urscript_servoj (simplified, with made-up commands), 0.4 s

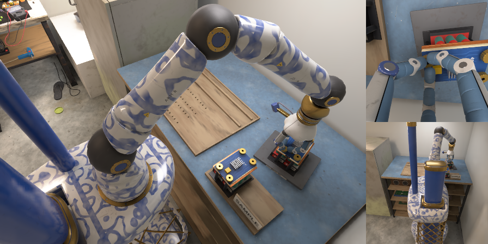R joints 7 40 -27 88 21 58 -13, 528 -217 968, -1 1 -100, 89 -45 -1, 9, tips 0 -9 145, 14 0 146, -9 11 145. Torso joints 568. Base. Camera 16 -317 1597, 38 48 -79, 79 -61 2
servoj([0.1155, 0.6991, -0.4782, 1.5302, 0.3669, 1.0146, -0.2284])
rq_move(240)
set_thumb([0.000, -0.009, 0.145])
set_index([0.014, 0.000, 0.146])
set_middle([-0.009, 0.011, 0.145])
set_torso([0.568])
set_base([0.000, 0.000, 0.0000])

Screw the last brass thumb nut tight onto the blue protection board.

servoj([0.1047, 0.7011, -0.4937, 1.5297, 0.3706, 1.0181, -0.1752])
rq_move(201)
set_thumb([0.000, -0.022, 0.146])
set_index([0.021, 0.012, 0.146])
set_middle([-0.020, 0.012, 0.146])
set_base([0.000, 0.000, -0.0002])
